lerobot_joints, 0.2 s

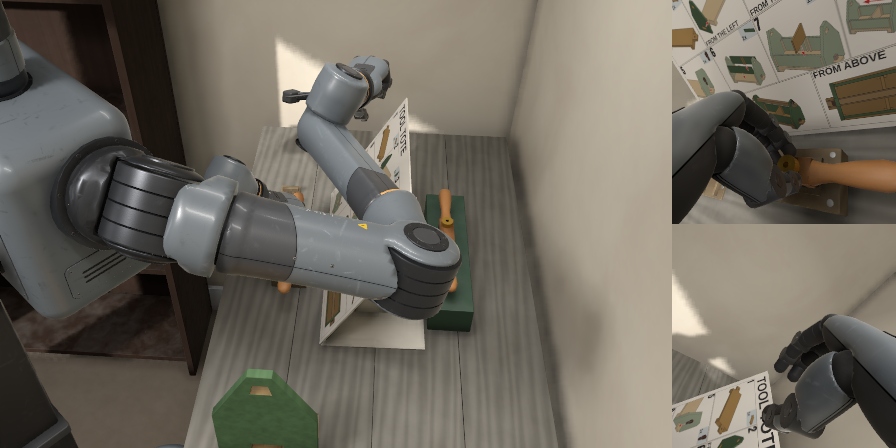R joints 50 60 -63 120 13 -49 67, 616 -55 356, 42 13 -90, 81 39 43, 36, tips 17 20 124, 26 73 125, 6 73 125, -13 40 67. L joints 18 29 -65 105 -4 -65 62, 458 -7 82, 0 0 -100, -96 27 0, 14, tips 17 -30 123, 25 -61 125, 6 -59 124, -14 -43 56. Torso joints 802. Base. Camera -188 -747 1063, 53 50 -69, 69 -72 0
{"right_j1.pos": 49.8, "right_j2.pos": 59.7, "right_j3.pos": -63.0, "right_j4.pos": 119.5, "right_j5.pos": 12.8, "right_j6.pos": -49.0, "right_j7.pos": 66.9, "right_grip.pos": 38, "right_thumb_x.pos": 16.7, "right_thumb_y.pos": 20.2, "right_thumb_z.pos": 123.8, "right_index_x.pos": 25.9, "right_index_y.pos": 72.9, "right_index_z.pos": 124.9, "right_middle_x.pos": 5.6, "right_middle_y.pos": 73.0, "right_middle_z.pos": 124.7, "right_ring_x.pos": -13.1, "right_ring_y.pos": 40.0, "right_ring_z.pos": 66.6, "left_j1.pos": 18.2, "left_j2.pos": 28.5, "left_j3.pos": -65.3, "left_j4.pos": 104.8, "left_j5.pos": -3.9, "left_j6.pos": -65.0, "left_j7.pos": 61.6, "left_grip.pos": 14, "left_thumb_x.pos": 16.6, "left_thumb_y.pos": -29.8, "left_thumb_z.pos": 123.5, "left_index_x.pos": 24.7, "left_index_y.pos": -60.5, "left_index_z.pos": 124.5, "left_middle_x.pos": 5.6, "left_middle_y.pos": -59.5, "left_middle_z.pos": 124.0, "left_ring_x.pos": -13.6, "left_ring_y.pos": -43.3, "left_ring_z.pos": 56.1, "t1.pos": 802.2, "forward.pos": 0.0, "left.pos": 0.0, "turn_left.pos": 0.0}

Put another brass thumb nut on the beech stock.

{"right_j1.pos": 49.8, "right_j2.pos": 59.7, "right_j3.pos": -63.0, "right_j4.pos": 119.5, "right_j5.pos": 13.0, "right_j6.pos": -49.0, "right_j7.pos": 66.8, "right_grip.pos": 38, "right_thumb_x.pos": 16.8, "right_thumb_y.pos": 20.2, "right_thumb_z.pos": 123.8, "right_index_x.pos": 26.2, "right_index_y.pos": 72.9, "right_index_z.pos": 125.0, "right_middle_x.pos": 5.6, "right_middle_y.pos": 73.6, "right_middle_z.pos": 124.9, "right_ring_x.pos": -13.3, "right_ring_y.pos": 39.9, "right_ring_z.pos": 66.0, "left_j1.pos": 26.4, "left_j2.pos": 38.1, "left_j3.pos": -69.7, "left_j4.pos": 107.4, "left_j5.pos": 15.0, "left_j6.pos": -49.3, "left_j7.pos": 40.3, "left_grip.pos": 0, "left_thumb_x.pos": 17.9, "left_thumb_y.pos": -42.8, "left_thumb_z.pos": 119.8, "left_index_x.pos": 23.7, "left_index_y.pos": -52.8, "left_index_z.pos": 121.9, "left_middle_x.pos": 5.6, "left_middle_y.pos": -54.1, "left_middle_z.pos": 122.3, "left_ring_x.pos": -13.5, "left_ring_y.pos": -43.3, "left_ring_z.pos": 56.0, "t1.pos": 801.6, "forward.pos": 0.0, "left.pos": 0.0, "turn_left.pos": 0.0}
